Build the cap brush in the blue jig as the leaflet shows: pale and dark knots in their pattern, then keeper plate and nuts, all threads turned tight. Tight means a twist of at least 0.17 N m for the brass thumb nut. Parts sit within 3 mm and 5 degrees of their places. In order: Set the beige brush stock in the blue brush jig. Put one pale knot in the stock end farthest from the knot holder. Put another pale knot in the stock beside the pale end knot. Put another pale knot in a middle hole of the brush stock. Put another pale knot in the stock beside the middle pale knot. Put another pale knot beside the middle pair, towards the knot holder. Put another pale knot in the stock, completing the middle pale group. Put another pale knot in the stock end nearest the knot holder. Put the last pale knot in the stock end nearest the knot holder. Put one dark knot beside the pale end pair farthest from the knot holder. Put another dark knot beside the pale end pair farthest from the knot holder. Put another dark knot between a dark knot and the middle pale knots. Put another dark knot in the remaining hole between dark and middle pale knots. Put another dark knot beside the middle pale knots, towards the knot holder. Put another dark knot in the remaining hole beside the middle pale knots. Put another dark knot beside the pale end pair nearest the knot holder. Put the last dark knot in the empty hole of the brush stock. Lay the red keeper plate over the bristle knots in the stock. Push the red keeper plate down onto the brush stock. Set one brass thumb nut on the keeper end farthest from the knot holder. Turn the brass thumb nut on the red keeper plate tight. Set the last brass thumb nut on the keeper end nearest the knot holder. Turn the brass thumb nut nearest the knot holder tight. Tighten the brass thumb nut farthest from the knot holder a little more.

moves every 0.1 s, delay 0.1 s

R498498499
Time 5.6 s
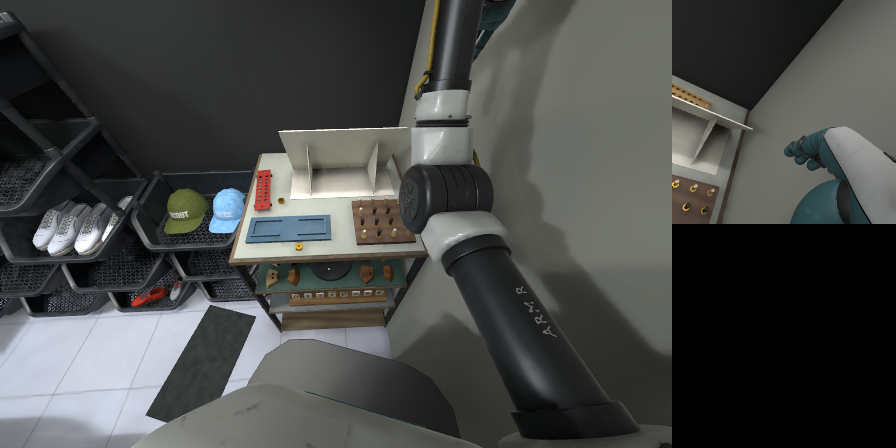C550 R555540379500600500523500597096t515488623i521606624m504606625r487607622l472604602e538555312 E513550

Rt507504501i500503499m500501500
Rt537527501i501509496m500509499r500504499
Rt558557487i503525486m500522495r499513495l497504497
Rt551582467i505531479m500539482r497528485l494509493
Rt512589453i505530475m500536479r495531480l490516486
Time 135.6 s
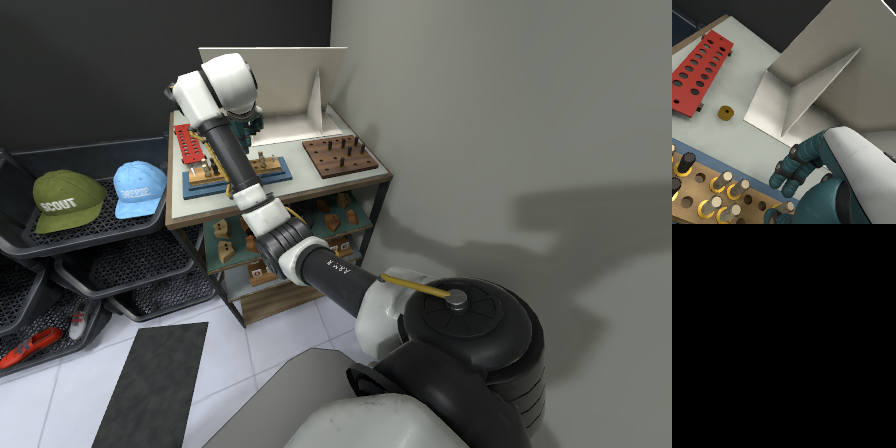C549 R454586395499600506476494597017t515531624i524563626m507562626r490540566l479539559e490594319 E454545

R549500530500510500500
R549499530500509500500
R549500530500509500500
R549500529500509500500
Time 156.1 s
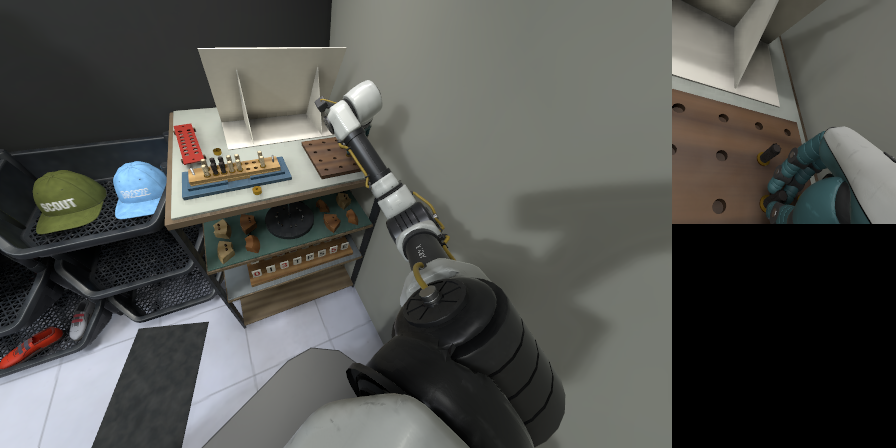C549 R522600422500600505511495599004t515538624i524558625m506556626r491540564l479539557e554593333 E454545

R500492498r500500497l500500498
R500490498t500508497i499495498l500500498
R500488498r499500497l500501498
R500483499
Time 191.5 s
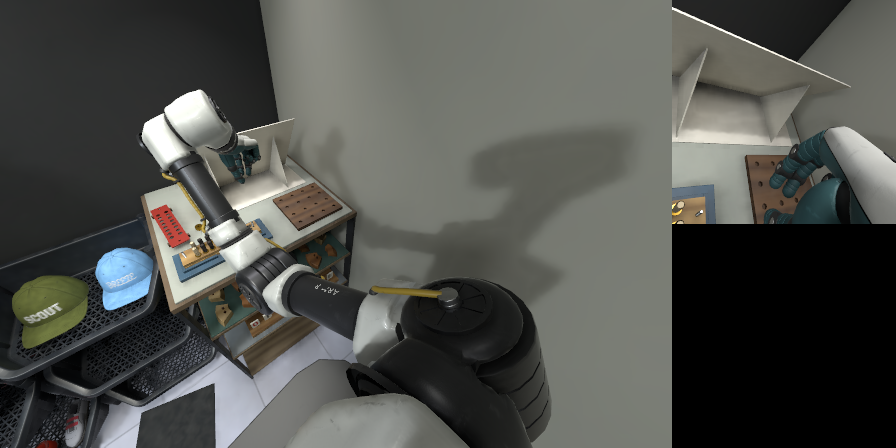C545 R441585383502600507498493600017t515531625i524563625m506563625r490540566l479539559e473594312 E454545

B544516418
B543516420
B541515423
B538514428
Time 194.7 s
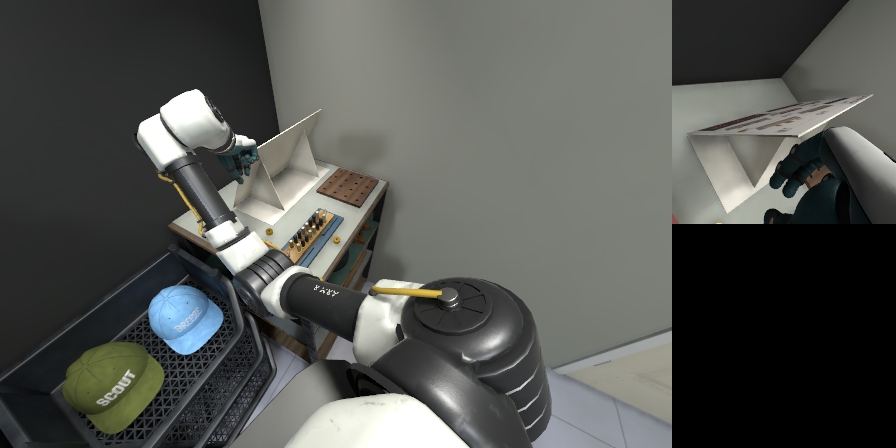C546 R441584381502600507498493600017t515531625i524563625m506563625r490540566l479539559e471595306 E454545

hold
hold
hold
hold
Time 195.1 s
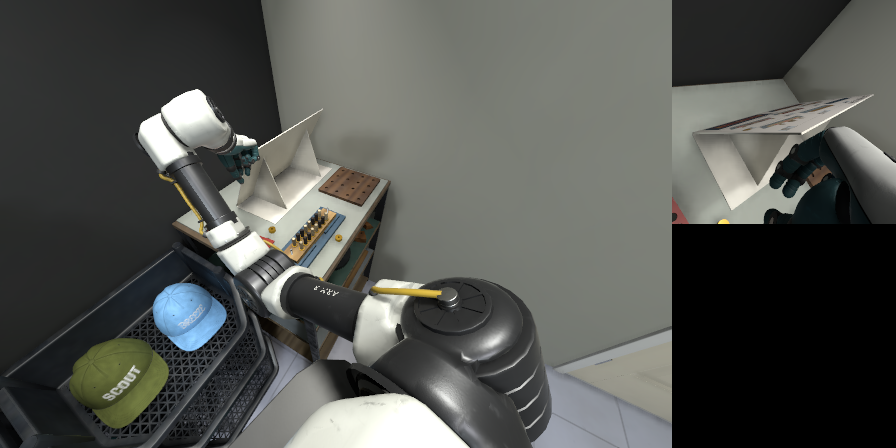C546 R441585381502600506498494600017t515531625i524563625m506563625r490540566l479539559e471595306 E454545

hold
hold
hold
R498510492498503499500t500498500i500502500m500502500
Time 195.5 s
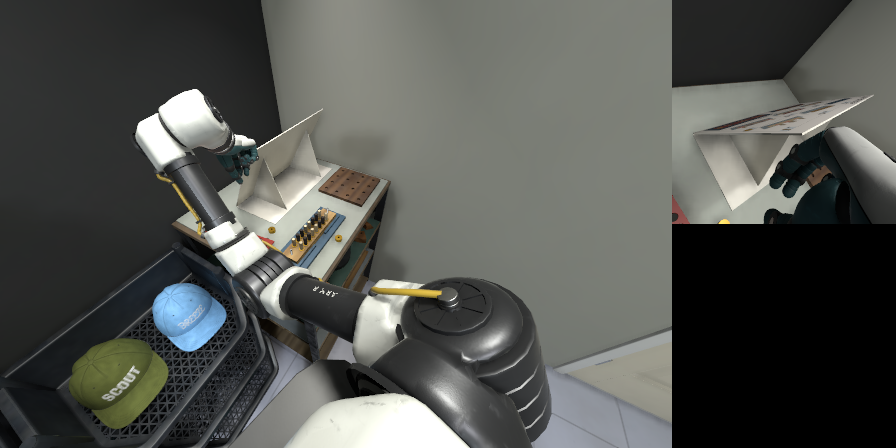C546 R441584380502600507498493600017t515531625i524563625m506563625r490540566l479539559e471595306 E454545

R494522485497507499500t500486500i500514500m500514500
R487537484496512499500t500475500i500524500m500525500
R483545490496515499500t500476500i500524500m500524500
R480551498497515500500
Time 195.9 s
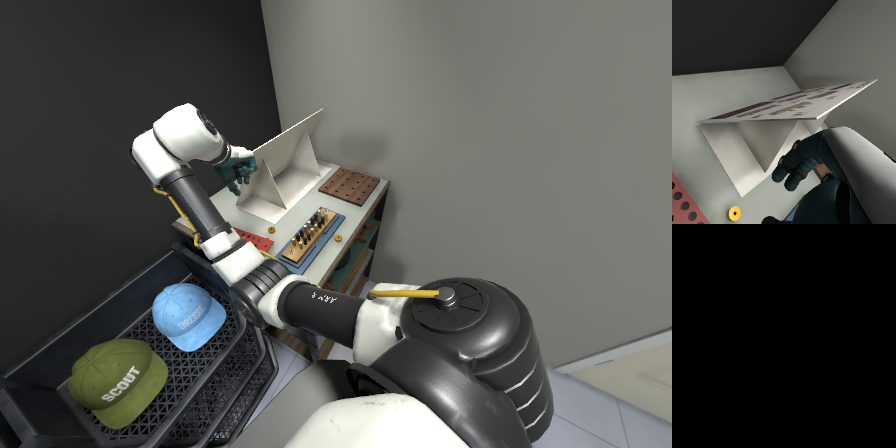C546 R437594376503600502509498600051t515514625i524580626m506581626r490540566l479539559e470598300 E454545

R480554504498515501500
R480553506500514502500
R480552505501513502500
R480549502503510502500
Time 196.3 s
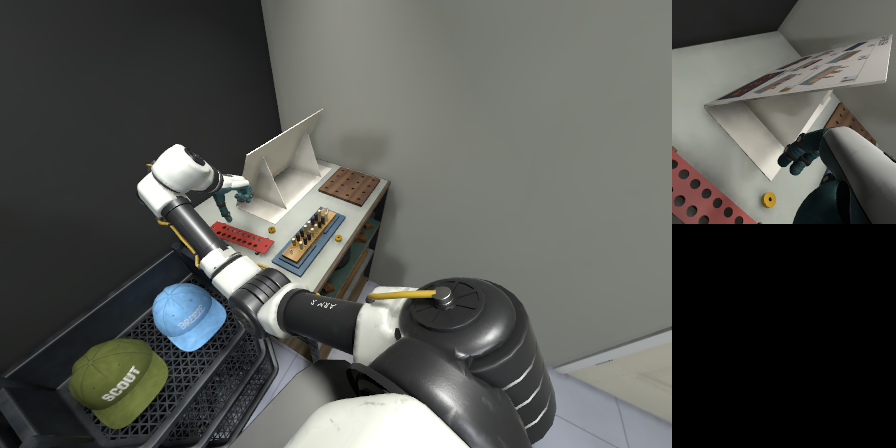C546 R430615378502600499529500596071t515504625i524590626m506590626r490540566l479539559e470599298 E454545

R481546499503507501500
R487538498
R495527499
R500515499501500501500
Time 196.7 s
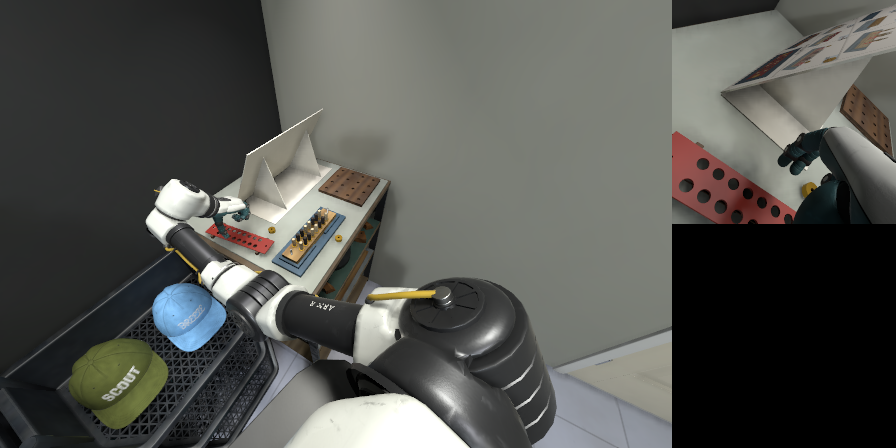C546 R423631378502600502537498593072t515504625i524590626m506590626r490540566l479539559e470599298 E454545

hold
hold
hold
hold
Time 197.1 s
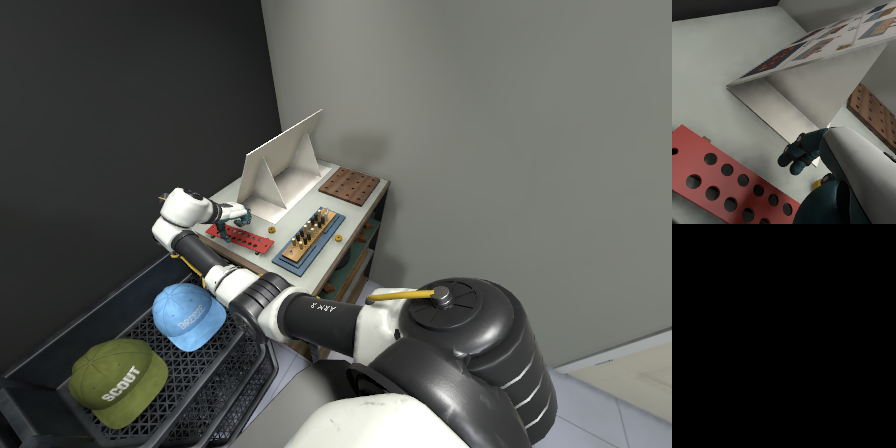C546 R423635379501600502537498593072t515504625i524590626m506590626r490540566l479539559e470601297 E454545

R500500498
hold
R500501498
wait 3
R500507498
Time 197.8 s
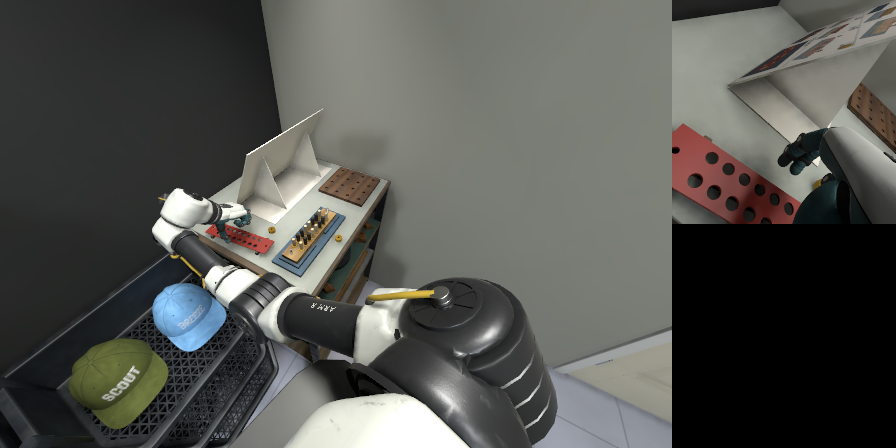C546 R423636379501600502537498593072t515504625i524590626m506590626r490540566l479539559e470601297 E454545

R498514498
R498518498
R498515498
R499510498
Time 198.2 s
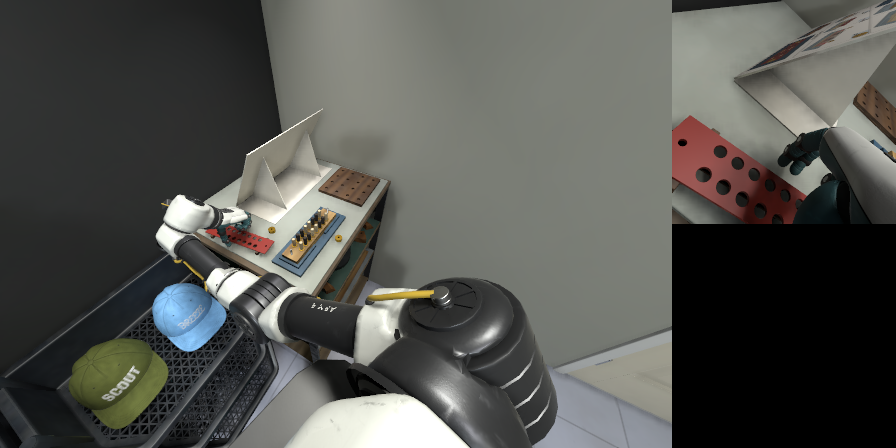C546 R422641379501600502537498593072t515504625i524590626m506590626r490540566l479539559e471601297 E454545

hold
hold
hold
R501498498t500503500i500496500m500495500
hold
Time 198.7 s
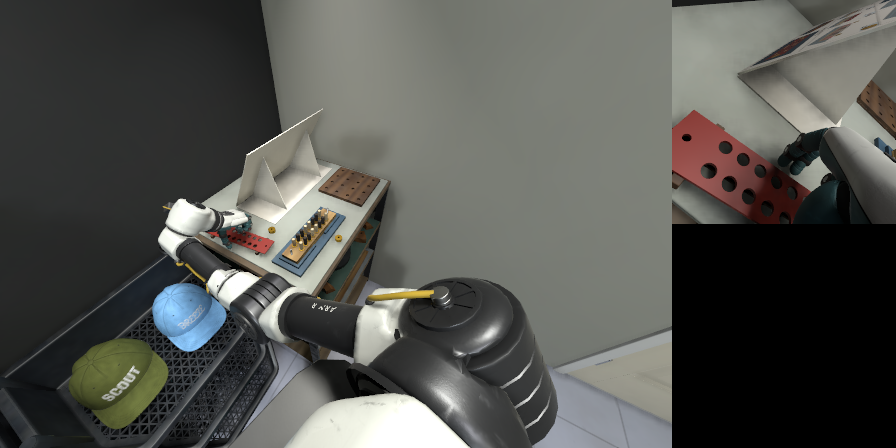C546 R422643378501600502537498593072t515504625i524590626m506590626r490540566l479539559e471601297 E454545

Rt500503500i500496500m500495500
Rt500503500i500496500m500495500
Rt500503500i500496500m500495500
Rt500503500i500495500m500495500
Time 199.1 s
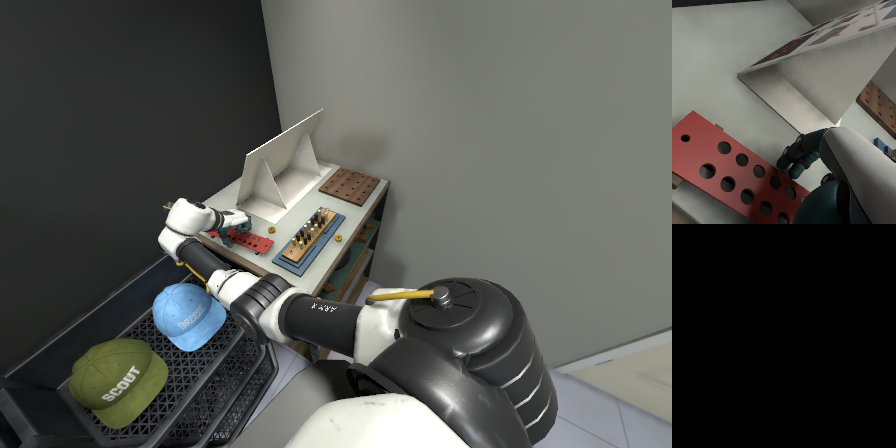C546 R422642378501600502537498593062t515507625i524584626m506583626r490540566l479539559e471601297 E454545

R500499498t500503500i500495500m500495500
Rt500503500i500495500m500495500
Rt500504500i500495500m500494500
Rt500499500i500495500m500500499
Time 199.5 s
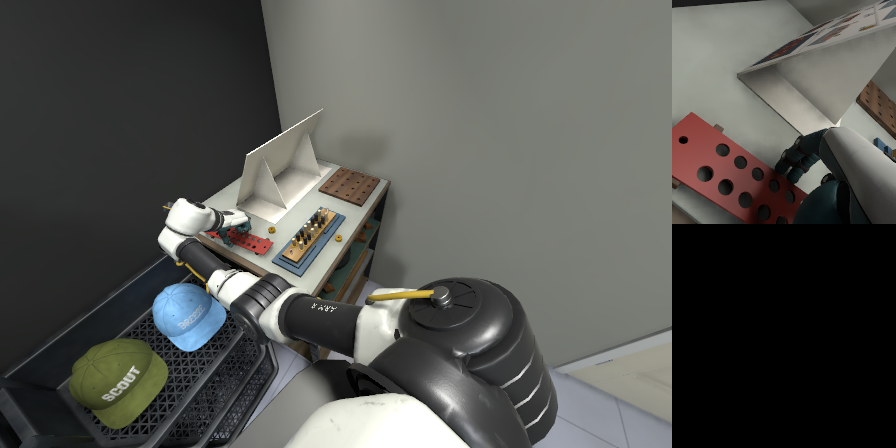C546 R422642378501600502537498593054t515510625i524579626m506578626r490540566l479539559e471601297 E454545

Rt500501500i500499500m500499499
Rt500507500i500498500m500497499r500500499l500500499
Rt501512499i499497499m500495499r500500497l500500497
Rt501511499
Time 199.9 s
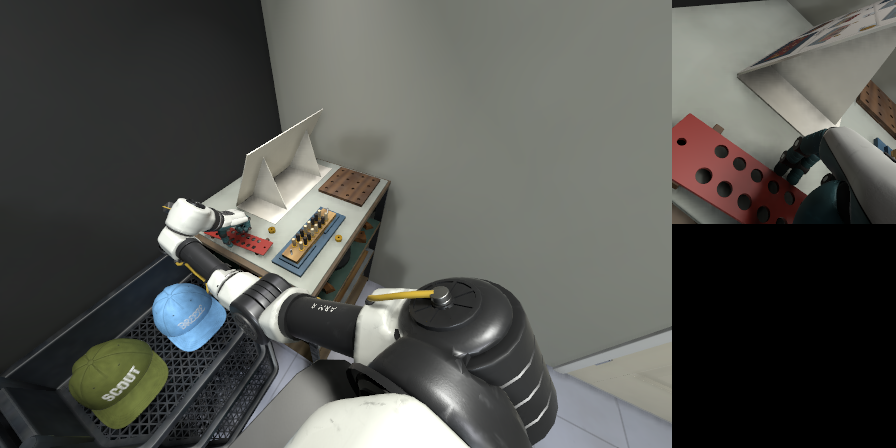C546 R422642378501600502537498593053t515510625i524578626m506577625r490540565l479539558e471601297 E454545

Ri499495499m500494499r500500497
Rr500500497l501501498
Rl501501498
Rr500500497l501501498
Rr500500497l500500498
hold
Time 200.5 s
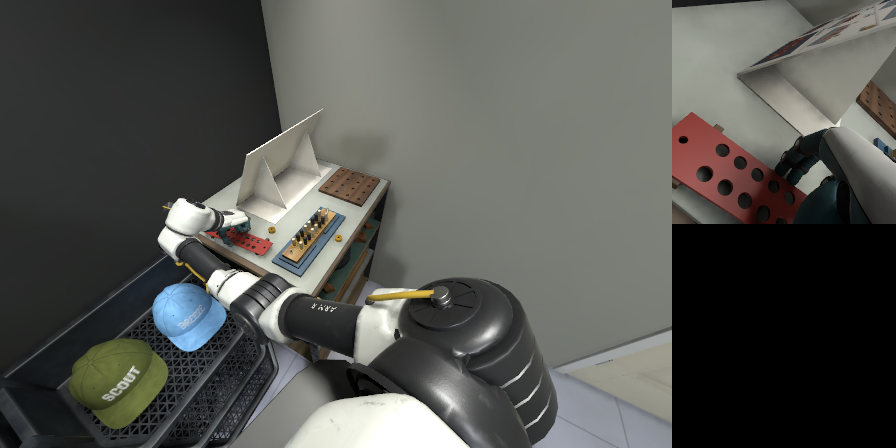C546 R422642378501600502537498593052t515510624i523577625m506577625r491540560l479540554e471601297 E454545

Rt500510500r499501497l500500498
hold
R500498498
R500496498i500496500r500501499l500501499
R500494498
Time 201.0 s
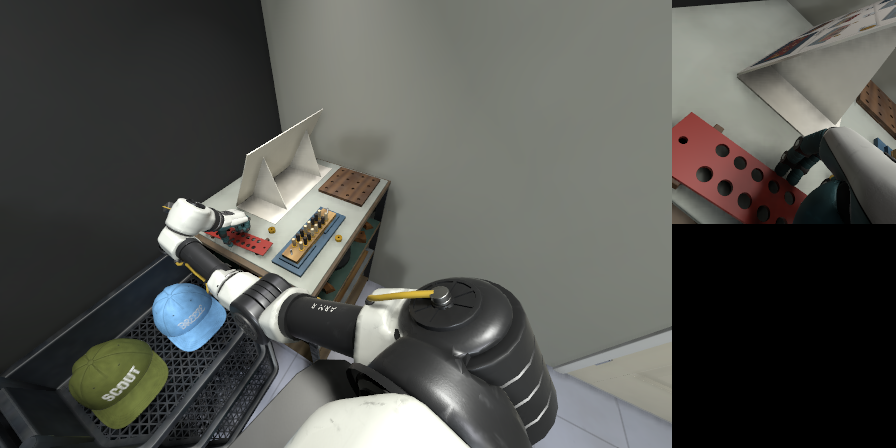C546 R422642378501600502537498593052t515510625i523577625m506577625r490541557l479540552e471601297 E454545

R500493498
R500492498t499510499r500501499l500501499
R501485499
R501474499
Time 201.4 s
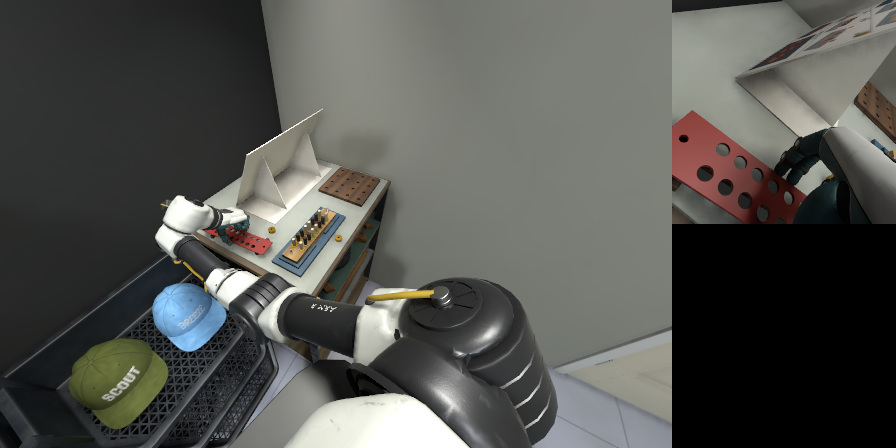C546 R422640378501600502537498593052t515510625i524577626m506577625r490542556l478542551e470601297 E454545

R503469502499497500500
R507473506496491502500
R513483510494485503500
R516491512494482504500
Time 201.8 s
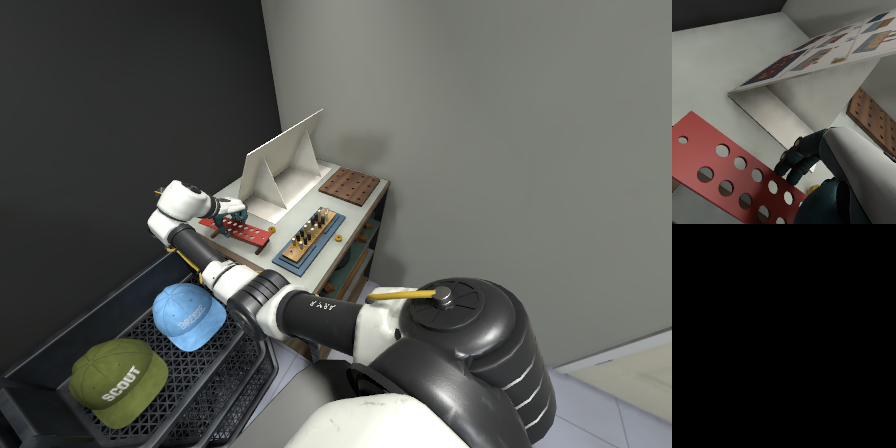C546 R424629380499600499530501595052t514510624i524577626m506577625r490542556l478542551e472600300 E454545

R517495511495481504500
R518495510496481504500
R521493509497481503500
R524490508499481503500
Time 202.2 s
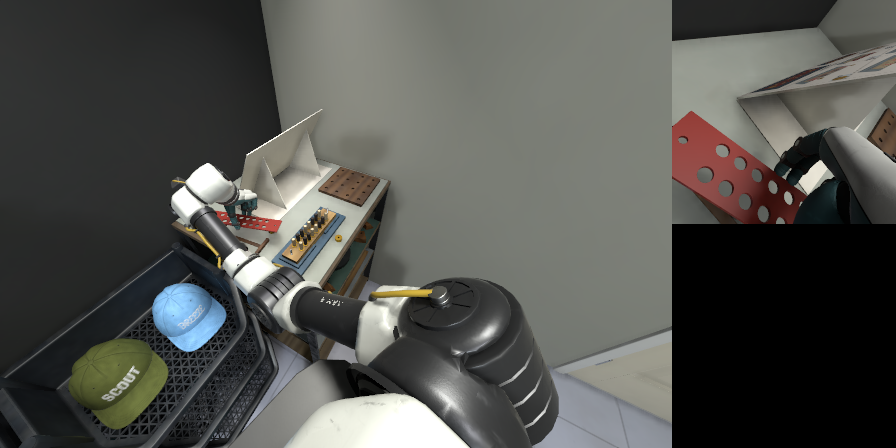C546 R430627385495599491505509599052t514510624i524577626m506577625r490542556l478542551e479605304 E454545

R527487507500480503500
R530486505502481502500t501510499r499501500
R534485504503481501500
R537487502504481500500
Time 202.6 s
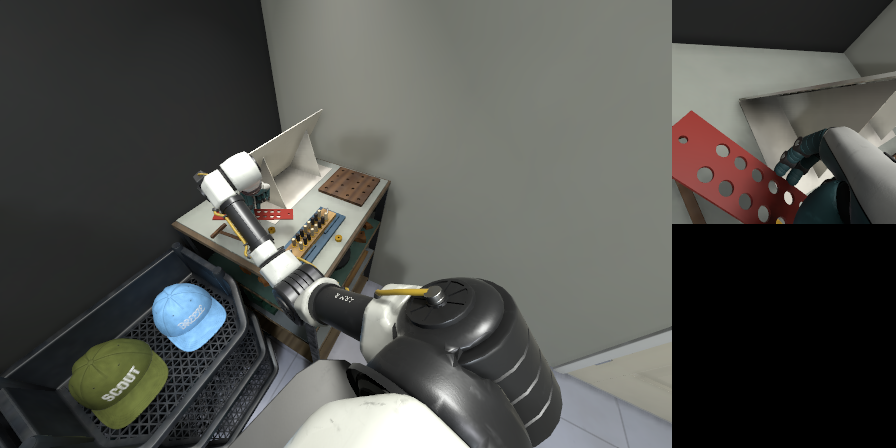C546 R440623388494599490481508598052t514510624i524577626m506577625r490542556l478542551e487609309 E454545

R540487501505481500500
R542489499506481499500
R543491497507481498500
R542494496507482496500
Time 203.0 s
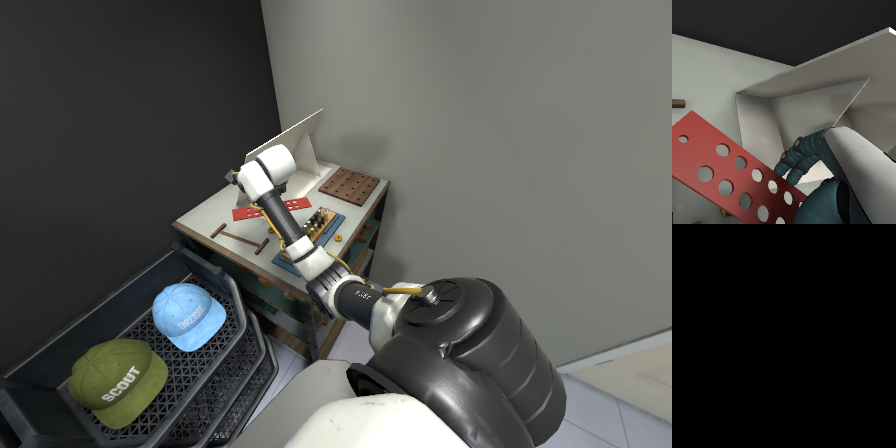C546 R457618389497600497453501588052t515510624i524577626m506577625r489543556l478542551e510616315 E454545

R539496494507482496500
R535498492506482496500
R531501489505481497500
R526504486503481497500
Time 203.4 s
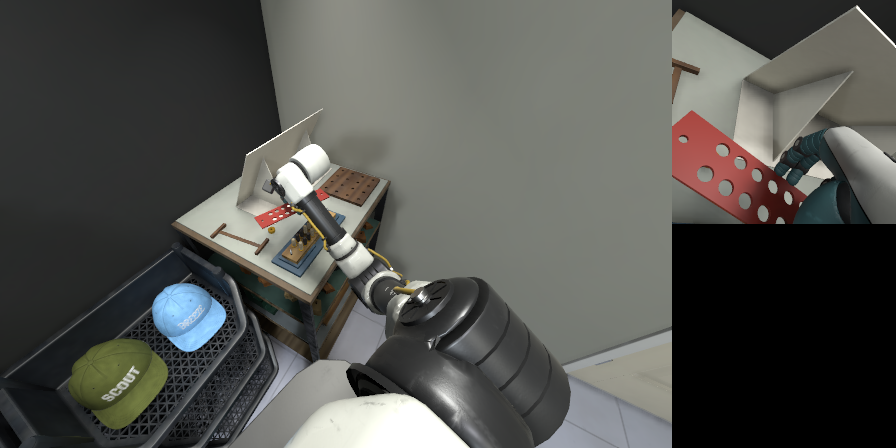C546 R473617388502600506433497574052t515510624i524577626m506577625r489543556l478542551e535616319 E454545

R522508482502481498500
R517512479500481499500
R512517481499485500500
R506522487498490500500
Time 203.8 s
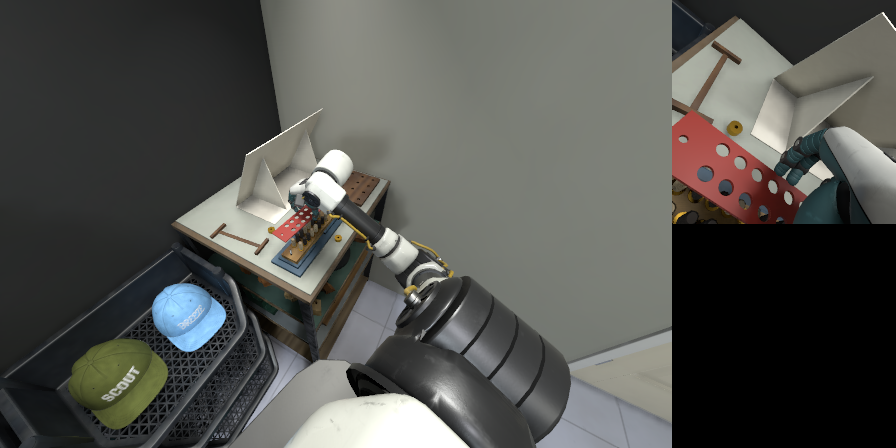C546 R481620381502600509416497554052t515510624i524577626m506577625r489543556l478542551e560607320 E454545

R502520493
R500511497
hold
hold
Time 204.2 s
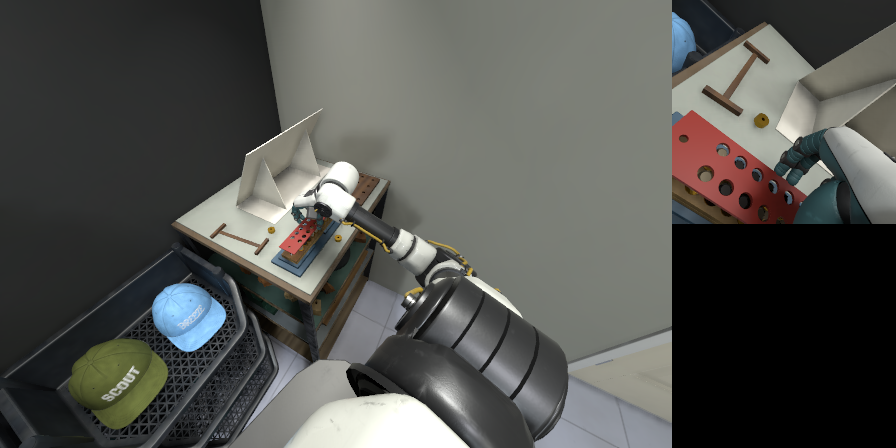C546 R482627379502600508413498549052t515510624i524577626m506577625r489543556l478542551e563607319 E454545

hold
R500499499501499500500
R501499500502499499500
R501499500503498498500
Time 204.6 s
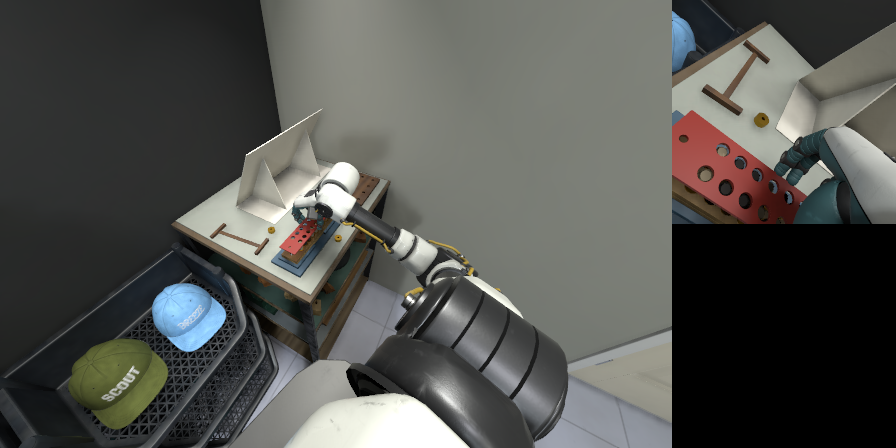C546 R482627379502600508412497548052t515510624i524577626m506577625r489543556l478542551e563607319 E454545

R501499499
R500498498502499499500
R500499498
hold
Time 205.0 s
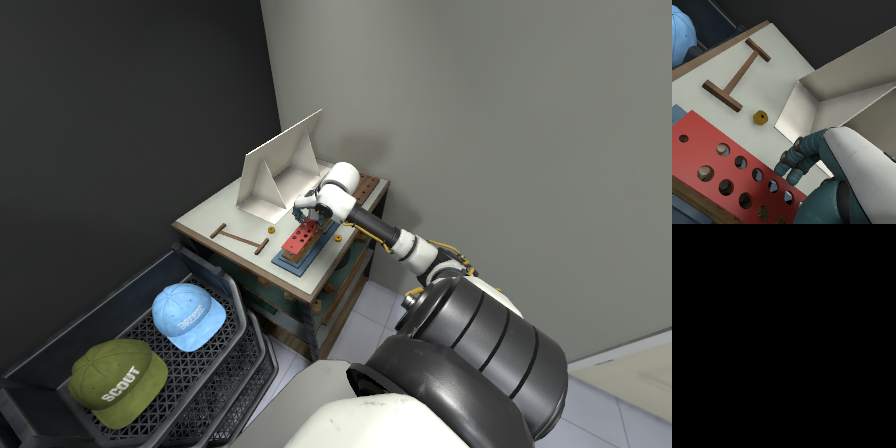C546 R483626380504599512412498547052t515510624i524577626m506577625r489543556l478542551e563607319 E454545

hold
hold
Rt502510499m500494498
hold
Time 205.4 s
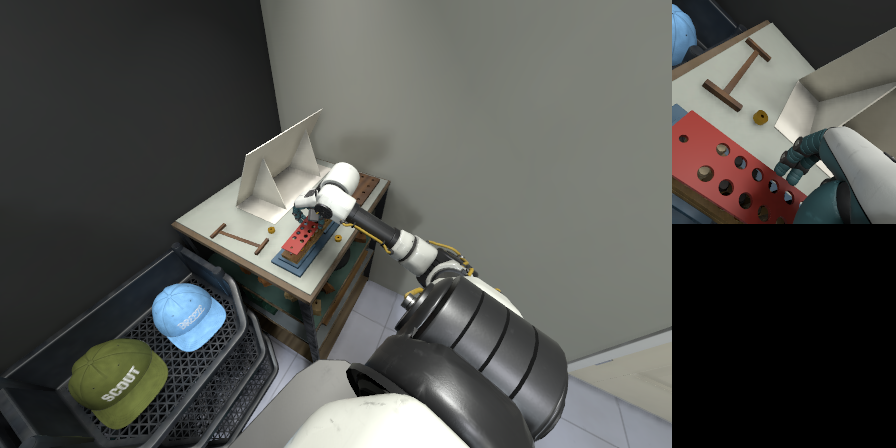C546 R483626380504599512412498547052t515510624i524577626m506577625r489543556l478542551e563607319 E454545

hold
R499502498
R499504498499501500500t499510500
R499505498
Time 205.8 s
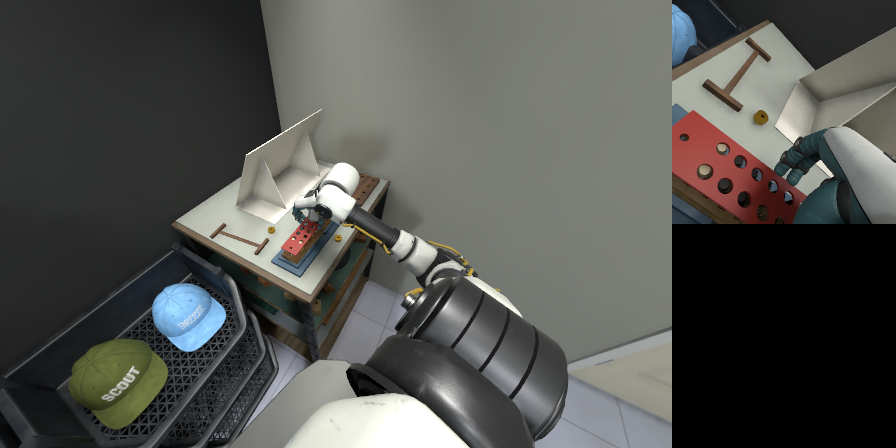C546 R483627380504599511412498547052t516510624i524577626m506576625r489543556l478542551e563608318 E454545

R499504498
hold
R500501498
hold
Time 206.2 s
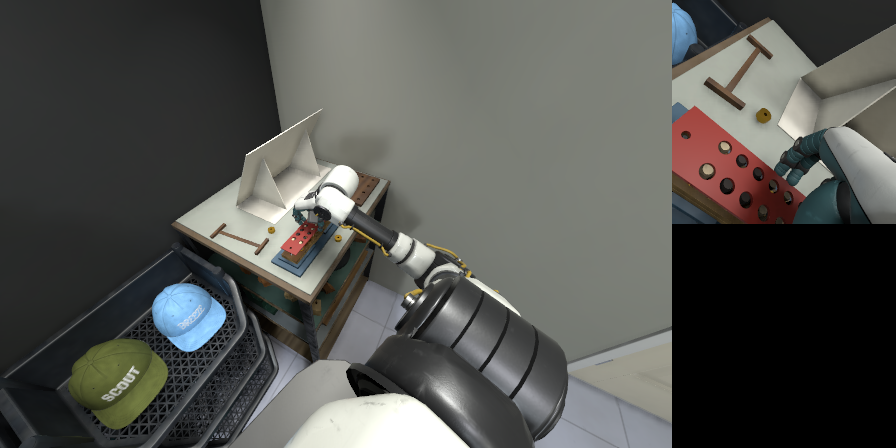C546 R483628380504599511412498547052t515510624i524577626m506576625r489543556l478542551e562609318 E454545

hold
hold
R499497498
R499495498
hold
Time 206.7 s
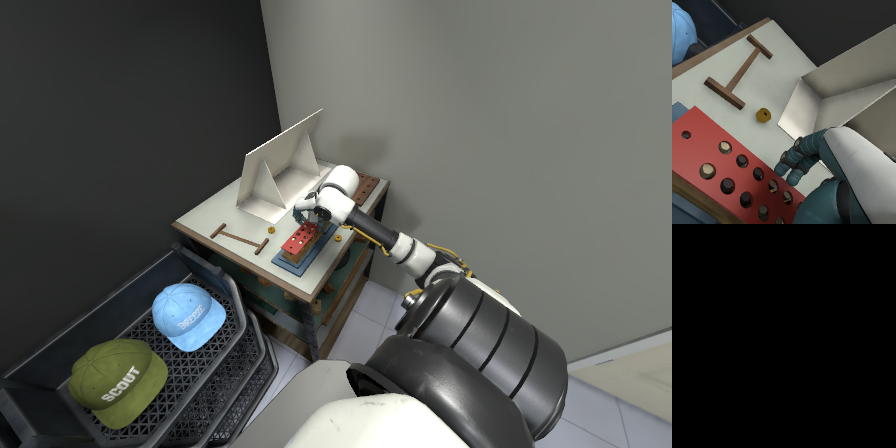C546 R483628380504599511412498547050t515511625i524577626m506575624r489543556l478542551e562608318 E454545

Rt500510499i500493499m500495499
hold
Rt501510499m500494500
Ri499493499m500497500
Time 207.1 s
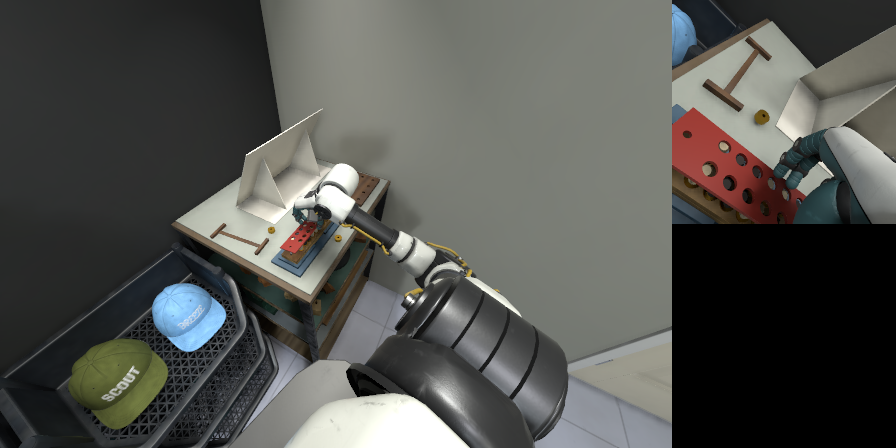C546 R483627380504599511412498547043t514515624i524575625m506570623r489543556l478542551e562608318 E454545

Rt502508499i499492499m500497500
Ri499491499
Rt502508499m500498500
hold
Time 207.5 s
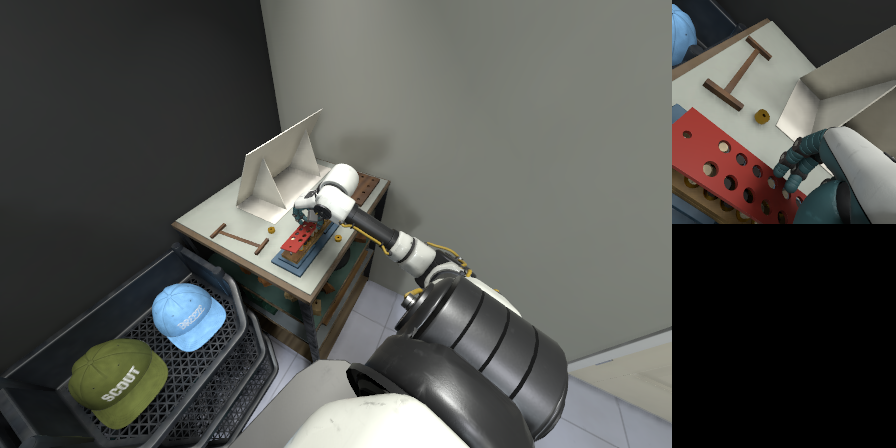C546 R483627380504599511412498547040t514516624i524576626m506567624r489543556l478542551e562608318 E454545

hold
hold
hold
hold
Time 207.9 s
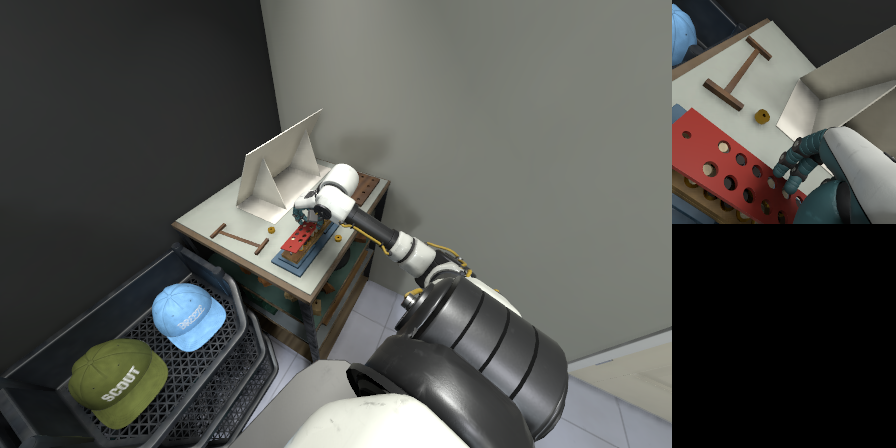C546 R483627380504599511412498547040t514517624i524576626m506566624r489543556l478542551e562608318 E454545

hold
R500499498501500501500
R500499498502500502500
R501500498502500503500
R500500498502500503500
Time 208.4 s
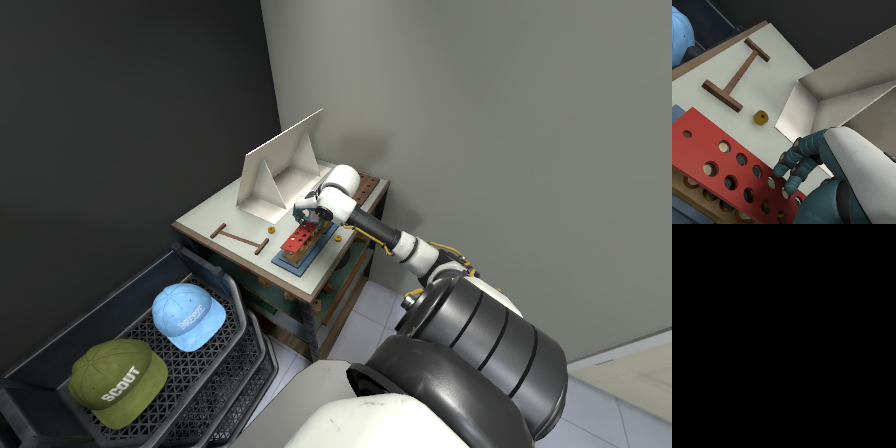C546 R483627380501599512412495547040t514517624i524576626m506566624r489543556l478542551e565607318 E454545

R500500498501500503500
R500500498501500503500
R501500498502500503500t503508499i498490498
R500500497502500503500
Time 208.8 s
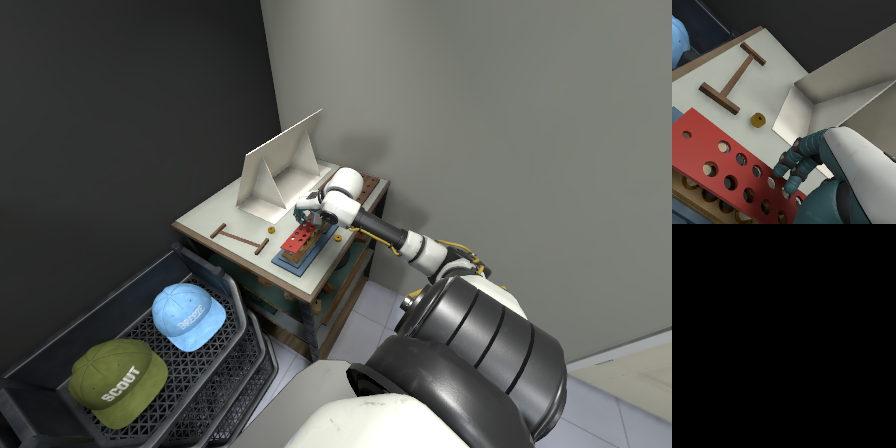C546 R483628380497599514412491547040t515516624i524576626m506566624r489543556l478542551e570604318 E454545

R500500497502501503500
R500500498501501503500
R500500498502500503500
R500501498501500503500
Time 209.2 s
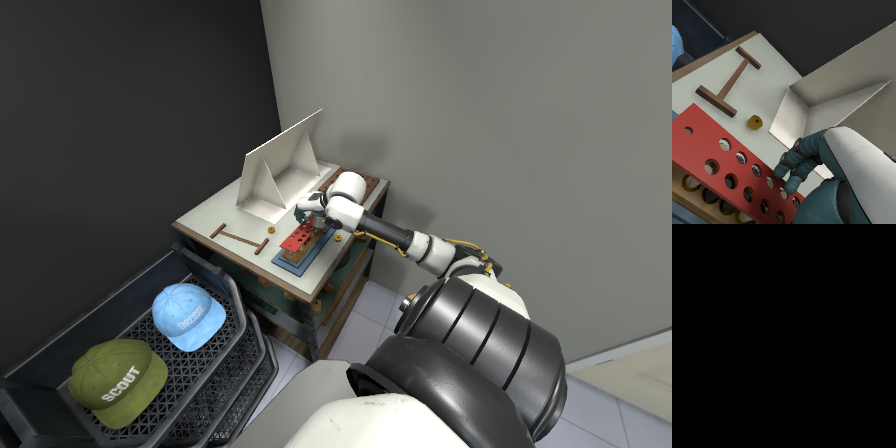C546 R483628380493598516413486548040t516516624i523575626m506566624r489543556l478542551e573601317 E454545

R500503498
R500505498
R500505498
R500498498
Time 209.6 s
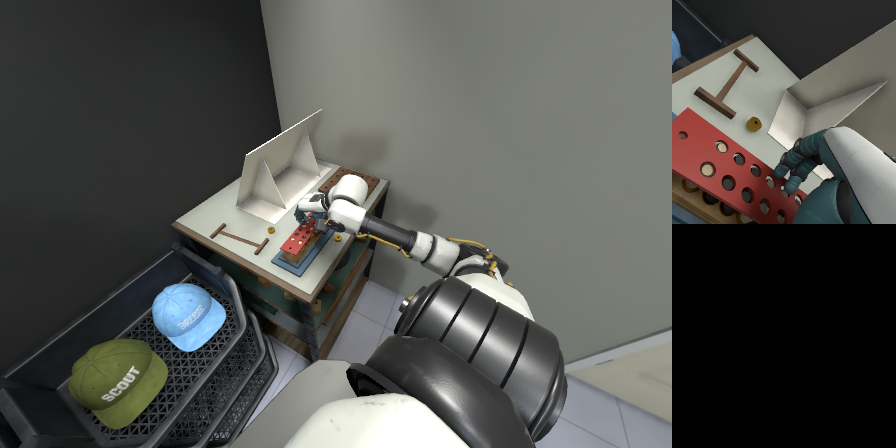C546 R483628380491598517414484548040t516516624i523575626m506566624r489543556l478542551e574600317 E454545

hold
hold
hold
hold
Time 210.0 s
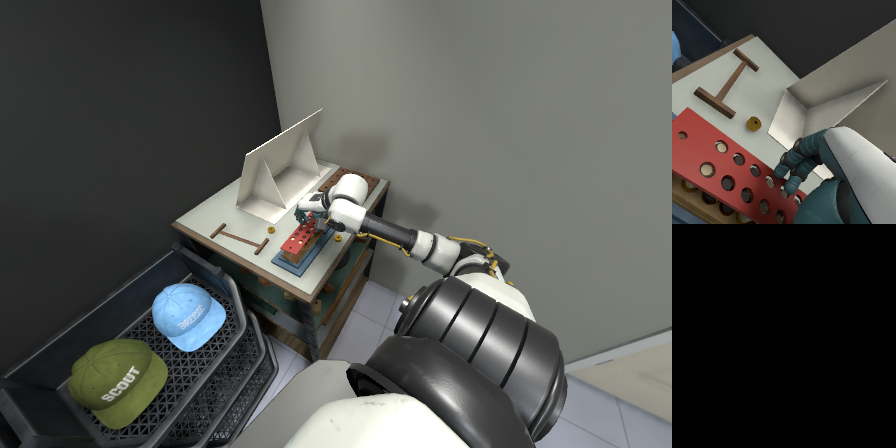C546 R483628379492598517414485548040t516516624i523575626m506566624r489543556l478542551e575600317 E454545

Rt500508500i500491499
hold
Rm499504501
Rt502509499
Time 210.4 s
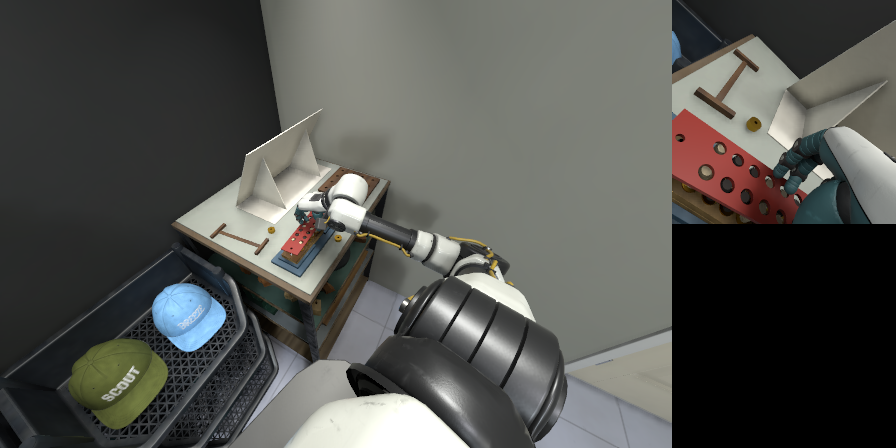C546 R483628379492598517414485548040t515516625i524575626m506567624r489543556l478542551e575600317 E454545

Rm499504501
Rm499504501
Rt502508499
Rm499503500
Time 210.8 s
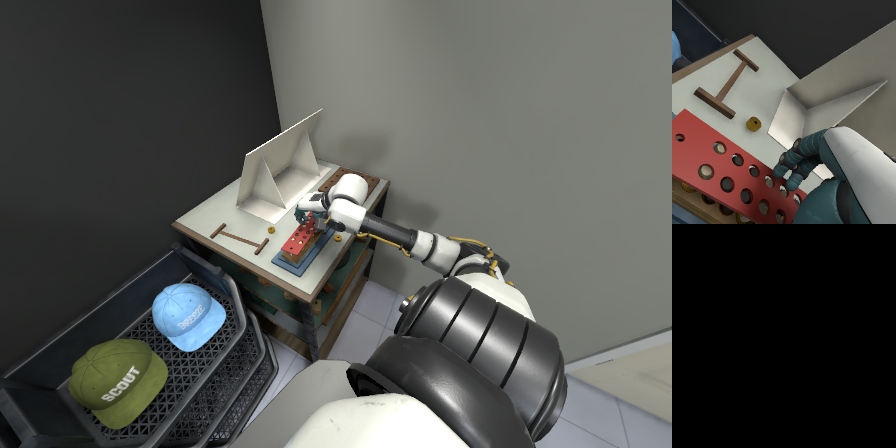C546 R483628379492598517414485548043t515516624i524575626m504572625r489543556l478542551e575600317 E454545

Rm500503500
R500500498
hold
hold
hold
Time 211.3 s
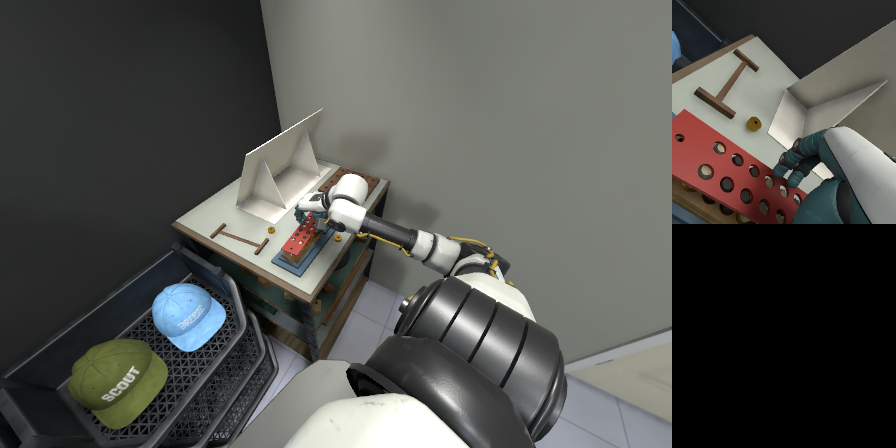C546 R483628379492598517414485548044t515516624i524575626m504575625r489543556l478542551e575600317 E454545

Rt501504499i499496499m500502500
Rt500499500i500500499m500499500
Rt500498500i500502500m500502500
Rt500496500i500504500m500504500
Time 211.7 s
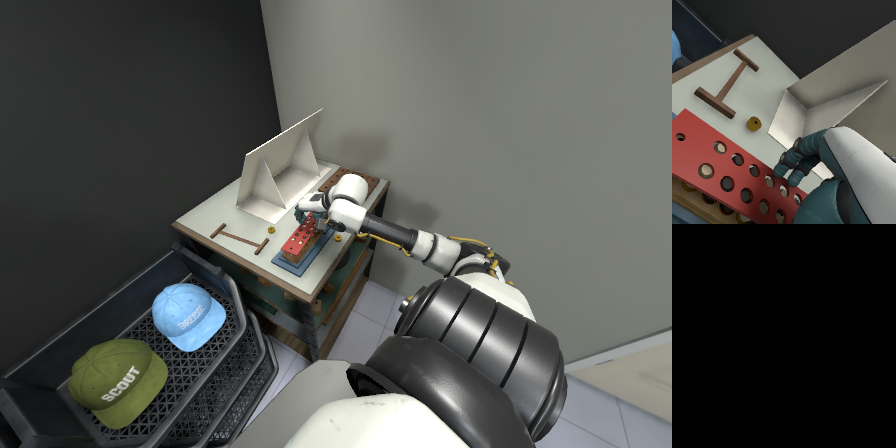C546 R483628379492598517414485548046t515515624i524576625m504575625r489543556l478542551e575600317 E454545

Rt500490500i500512500m500511500r500499502l500499501
Rt500488500i500516499m501513500r501497503l501497503
Rt500491500i500511500r500499505l500499504
Rt500496500i500504500m501505500r500499503l500499503
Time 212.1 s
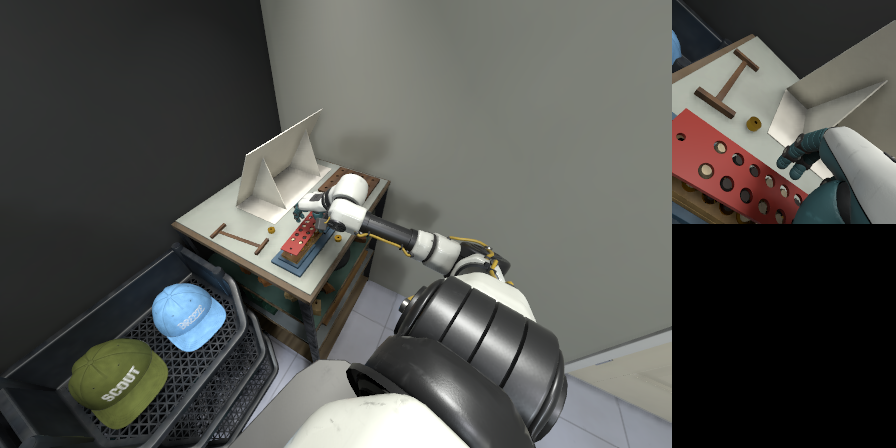C546 R483628379492598517414485548068t515505624i524589625m505587625r490541558l478540552e575600317 E454545

Rm501502500r500500502l501499506
R499500498501500500500r500501504
Rr500501504
hold
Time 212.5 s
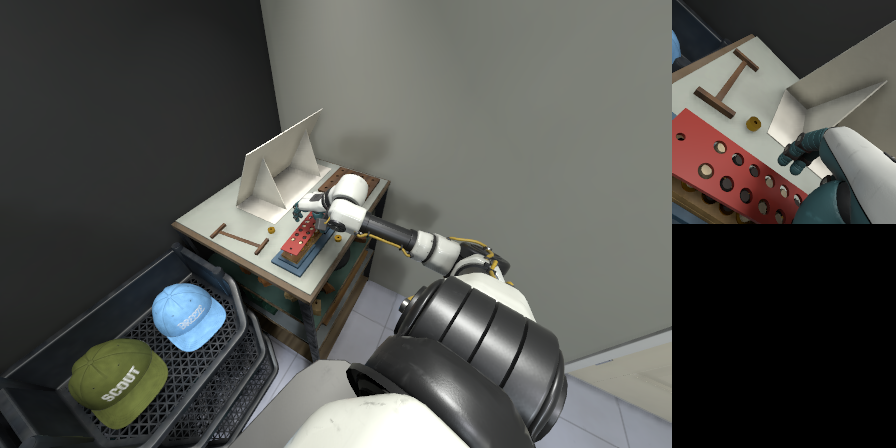C546 R483628379492598517414484548073t515503624i524591626m506590625r490542563l479539559e575600317 E454545

R500499498499500499500r500500502
R499500498498499499500r500499501
R499500499497498499500
R499501499497498499500r500499501
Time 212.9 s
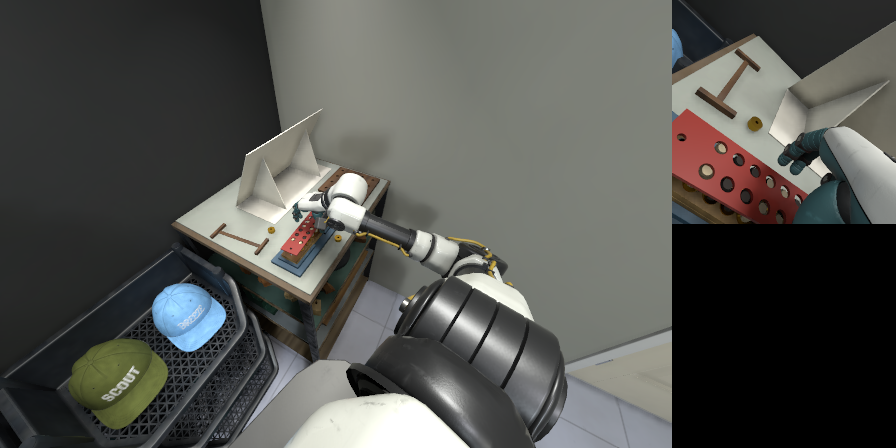C546 R483628379492599515413486547073t515503624i524591626m506590625r490541565l479539559e574600318 E454545

R499500499497498498500
R498500498497499498500
R499500498497499498500
R499501498497499499500
